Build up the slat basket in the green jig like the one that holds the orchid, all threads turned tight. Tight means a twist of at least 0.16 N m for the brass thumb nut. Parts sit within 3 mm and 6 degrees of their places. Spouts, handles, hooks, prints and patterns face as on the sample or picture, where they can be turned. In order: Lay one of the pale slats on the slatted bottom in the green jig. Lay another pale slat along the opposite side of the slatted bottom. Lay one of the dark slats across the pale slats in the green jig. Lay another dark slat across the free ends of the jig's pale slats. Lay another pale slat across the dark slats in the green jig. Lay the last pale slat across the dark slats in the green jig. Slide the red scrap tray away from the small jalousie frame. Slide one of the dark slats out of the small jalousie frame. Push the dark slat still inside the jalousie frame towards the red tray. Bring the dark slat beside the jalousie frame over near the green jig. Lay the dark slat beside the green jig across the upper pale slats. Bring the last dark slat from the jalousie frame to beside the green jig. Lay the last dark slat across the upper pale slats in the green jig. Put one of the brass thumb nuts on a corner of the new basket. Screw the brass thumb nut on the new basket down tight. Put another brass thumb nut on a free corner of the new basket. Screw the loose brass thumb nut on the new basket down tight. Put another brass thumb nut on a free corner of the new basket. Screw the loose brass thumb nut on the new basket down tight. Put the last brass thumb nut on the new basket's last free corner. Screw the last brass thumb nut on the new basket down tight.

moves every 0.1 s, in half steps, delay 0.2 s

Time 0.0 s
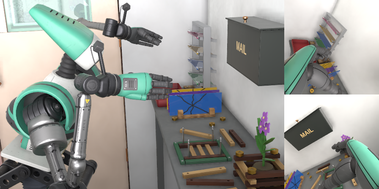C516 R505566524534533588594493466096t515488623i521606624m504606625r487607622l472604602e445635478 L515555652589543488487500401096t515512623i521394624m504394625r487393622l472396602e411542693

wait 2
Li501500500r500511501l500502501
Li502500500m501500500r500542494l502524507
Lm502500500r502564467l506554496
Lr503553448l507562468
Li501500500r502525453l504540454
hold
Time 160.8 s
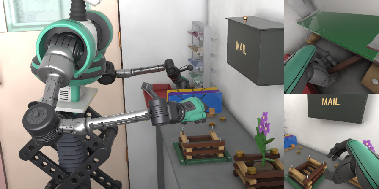C516 R536599533511571570586458529032t515523625i524571626m506570625r490540566l478539559e429587498 L554647743519598492460500408014t515468624i524439625m506440625r490460566l478461560e449603713

Lt500499500i500501500m500501500
Lt500492497i499503498m500503498r500500499l501500499
Lt501486495i499506497m499506496r500500497l501500497
Lt502482494i498508497m499508496
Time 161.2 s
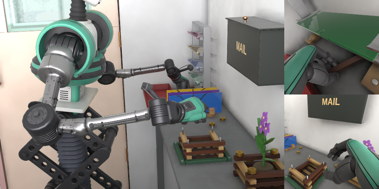C516 R536599533511571570586458529032t515523625i524571626m506570625r490540566l478539559e429587498 L555647743519598492460500408010t515467624i524441625m507442625r490460566l479461559e450603713

Lr500500497
Li498509497r500500497l501500498
Lt501489497i499507498m500506498l501499498
Lr500500497l500500498
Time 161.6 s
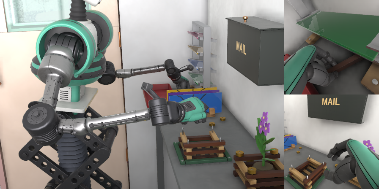C516 R536599533511571570586458529032t515523625i524571626m506570625r490540566l478539559e429587498 L555647743519598492460500408008t515465624i523441625m506442625r490460563l479461556e450603713

Lr500500497l500500498
Ll500500498
Lr500499497l500499498
hold
hold
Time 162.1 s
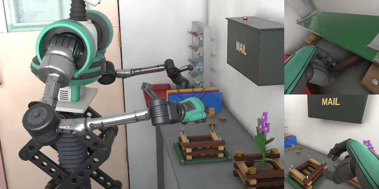C516 R536599533511571570586458529032t515523625i524571626m506570625r490540566l478539559e429587498 L555647743519598492460500408009t515466624i523442625m506442625r490460558l479460553e450603713

L493500505500502502500i499506498r500499499l500499499
L488500511
L483500518500508502500
L483500524500516500500r499499499l500499499
L484500528500522500500
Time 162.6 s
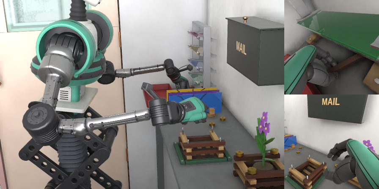C516 R536599533511571570586458529032t515523625i524571626m506570625r490540566l478539559e429587498 L553647745518598491457500409009t515466624i523442625m506442625r490459557l478459552e448602715

L484500532500526500500
L485500534500528500500t501487496r500499499
L487500535500528500500i499507497
L491500535500530500500
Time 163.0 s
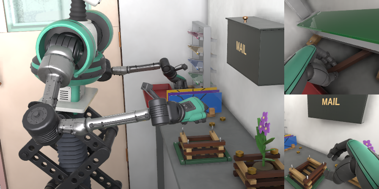C516 R536599533511571570586458529032t515523625i524571626m506570625r490540566l478539559e429587498 L549647751516598489444500417009t515466624i523442626m506443625r490458556l478458551e443598720

L492500533500528500500t501486495m499506497
L494500529500526500500t501485495
L495498526500522500500t501483494i499508498m499507497e499474522
L498498516i499509497m500507497e500482514
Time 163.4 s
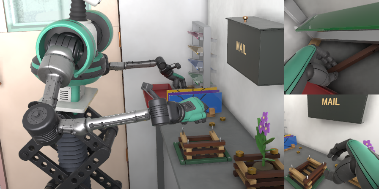C516 R536599533511571570586458529032t515523625i524571626m506570625r490540566l478539559e429587498 L547647758513598485426500433008t516466624i523442625m506443625r490457556l478458551e441592725

L499500504500504500500
hold
hold
L498488500500504498500
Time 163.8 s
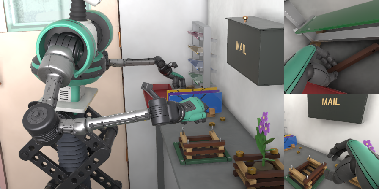C516 R536599533511571570586458529032t515523625i524571626m506570625r490540566l478539559e429587498 L547647760512598485422500437008t515465624i524442625m506442625r490457556l478458551e441590727

L496474501501510496500
L492458499505518491500
L487450492508526485500
L478452487509534479500
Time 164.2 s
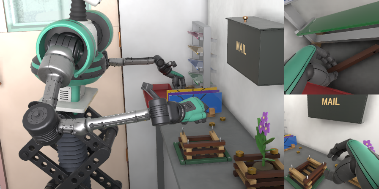C516 R536599533511571570586458529032t515523625i524571626m506570625r490540566l478539559e429587498 L546642760514598485418503443008t515465624i524442625m506442625r490457556l478458551e438588728

L466462483507540475500
L456476480504542472500
L450488479502544468500
L446498481501546466500
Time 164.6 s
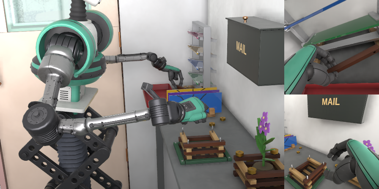C516 R536599533511571570586458529032t515523625i524571626m506570625r490540566l478539559e429587498 L542634757525596486409519464008t515465624i524442625m506442625r490457556l478458551e426587727

L448508483498546467500
L458518484496544469500
L470528486494540471500
L483534490495534475500
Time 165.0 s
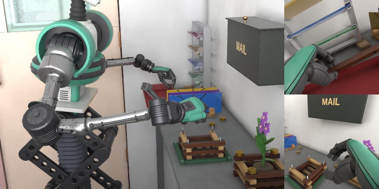C516 R536599533511571570586458529032t515523625i524571626m506570625r490540566l478539559e429587498 L531634753541588476409541495008t515465624i524442625m506442625r490457556l478458551e422595718

L495534495496528481500
L502528498496516487500
L508520499497508494500
L506510499
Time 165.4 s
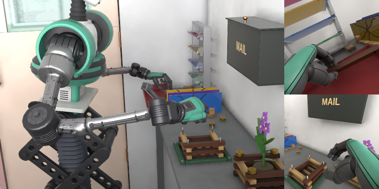C516 R536599533511571570586458529032t515523625i524571626m506570625r490540566l478539559e429587498 L529640751549579463419557513008t515465624i524442625m506442625r490457556l478458551e431600716

hold
hold
L504500503
L509502505
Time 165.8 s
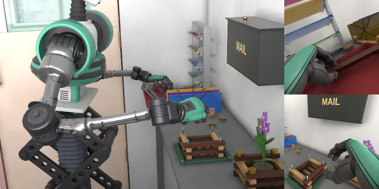C516 R536599533511571570586458529032t515523625i524571626m506570625r490540566l478539559e429587498 L529642751549578462419557514008t515465624i524442625m506442625r490457556l478458551e433600716

L519502507
L528500504
L536500503
L540500503
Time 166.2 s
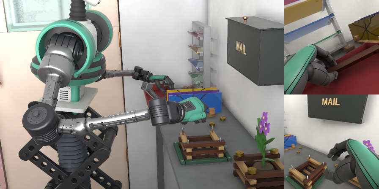C516 R536599533511571570586458529032t515523625i524571626m506570625r490540566l478539559e429587498 L534642752549578461419557514008t515465624i524442625m506443625r490457556l478458551e437600717

L538500503
L534500503
L528500504
L522500503
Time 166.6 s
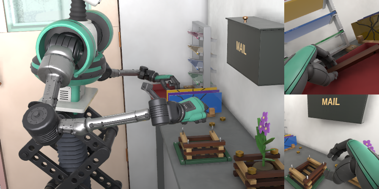C516 R536599533511571570586458529032t515523625i524571626m506570625r490540566l478539559e429587498 L541642752549578461419557514008t515465624i524442625m506443625r490457556l478458551e444599718

L512500502
Lt503484494
hold
hold
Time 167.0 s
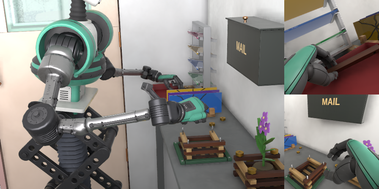C516 R536599533511571570586458529032t515523625i524571626m506570625r490540566l478539559e429587498 L544642753549578462419557514008t515465624i524442625m506443625r490457556l478458551e447598719

L494490499
L488476498
L480452497
L474430497500498500500t501489497i498506498m499505498
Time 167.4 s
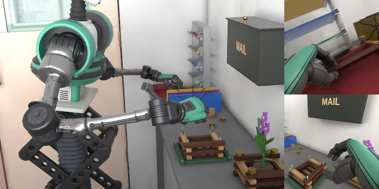C516 R536599533511571570586458529032t515523625i524571626m506570625r490540566l478539559e429587498 L542639753549578462419557514008t516466624i524442625m506443625r490457556l478458551e445598719

L473412488502498500500e434488507
L477406477502498500500e433486505
L482416453504498499500t502487496i499507498m500506497e436492494
R500500500 L487432432504498497500t502485495i499508497e440502480
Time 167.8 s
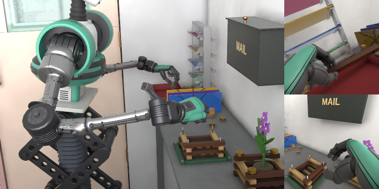C516 R536599533511571570586458529032t515523625i524571626m506570625r490540566l478539559e429587498 L537623750549579464419557514009t515466624i523442625m506443625r490457556l478458551e432596720

L494454410503498494500t502483494i499509496m500507496e445508472
L500474397503500496500m500507497e454510470
L505488390503502496500i498509497e464508471
L509494386500506498500
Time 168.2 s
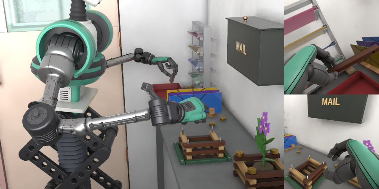C516 R536599533511571570586458529032t515523625i524571626m506570625r490540566l478539559e429587498 L536613732551579467420558514008t516466624i524442625m506443625r490457556l478458551e419597715

L509498386500508498500
L509498386502508500500
L511498386502510502500
L511500386502512502500e501492510
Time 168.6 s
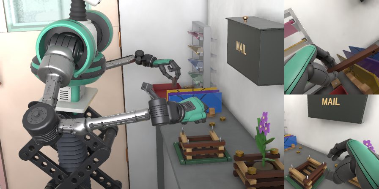C516 R536599533511571570586458529032t515523625i524571626m506570625r490540566l478539559e429587498 L538612705550580466421558520008t516465624i523442625m507443625r490457556l478458551e414598711

L511500386503512504500e513490520
L513500387505512509500e527494524
L515498387504514513500e545502524
L515500387506516515500e562508518
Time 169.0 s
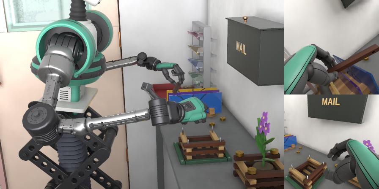C516 R536599533511571570586458529032t515523625i524571626m506570625r490540566l478539559e429587498 L540613684544583465420554527008t516465624i523442625m507443625r490457556l478458551e417596714

L519508388507518521500e585514515
L523516390510520528500e606516508
L526532399514518530500e616518495
L527548407516518530500e616520479
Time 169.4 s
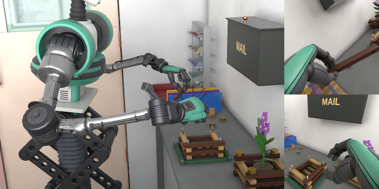C516 R536599533511571570586458529032t515523625i524571626m506570625r490540566l478539559e429587498 L543615660526590465417539540008t516465624i523442625m507443625r490457556l478458551e435599717

L528568423518516531500e605520466
L528580439518514529500e591518456
L524584457517512526500e571514455
L520580472513510522500
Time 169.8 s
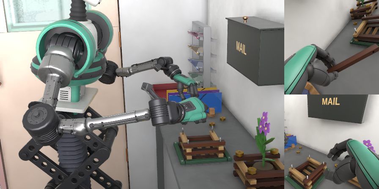C516 R536599533511571570586458529032t515523625i524571626m506570625r490540566l478539559e429587498 L549631643499598478417512555008t516465624i523442625m507443625r490457556l478458551e456603711

L512566487510506515500
L505550495505502509500
L502532498
L500520500
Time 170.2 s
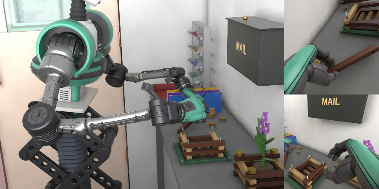C516 R536599533511571570586458529032t515523625i524571626m506570625r490540566l478539559e429587498 L550643640488598484418500558008t516465624i523442625m507443625r490457556l478458551e464605705

Lt501484495i499509497
hold
L500500500502500500500
hold
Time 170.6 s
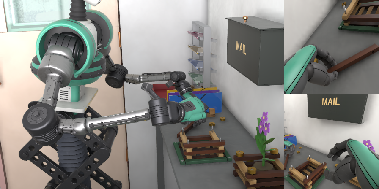C516 R536599533511571570586458529032t515523625i524571626m506570625r490540566l478539559e429587498 L551646640488598484418500558008t516465624i524442625m507443625r490457556l478458551e464605704

hold
L500502502497500496500
L500504502493500491500
L498504502493500491500
